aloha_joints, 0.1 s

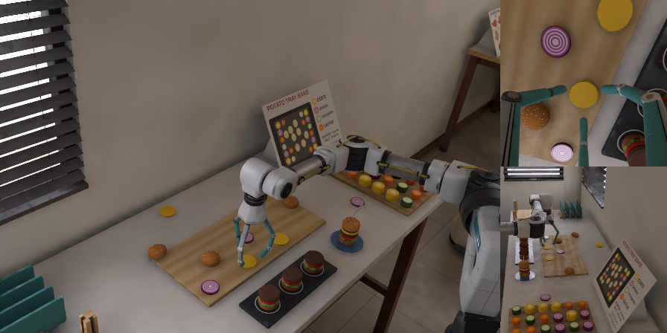R joints 92 20 -83 86 85 -95 -77, 667 -23 47, 0 0 -100, -79 61 0, 68, tips 0 -41 199, 35 20 199, -35 20 199. Torso joints 267. Base. Camera 436 1120 1113, 18 -82 -54, -96 -27 9
[1.602, 0.345, -1.443, 1.495, 1.485, -1.664, -1.349, 0.39, 0.000, -0.041, 0.199, 0.035, 0.020, 0.199, -0.035, 0.020, 0.199, 0.267, 0.000, 0.000, 0.000]

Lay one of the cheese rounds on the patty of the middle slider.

[1.570, 0.347, -1.458, 1.496, 1.457, -1.637, -1.350, 0.39, 0.000, -0.041, 0.199, 0.035, 0.020, 0.199, -0.036, 0.021, 0.199, 0.267, 0.000, 0.000, 0.000]
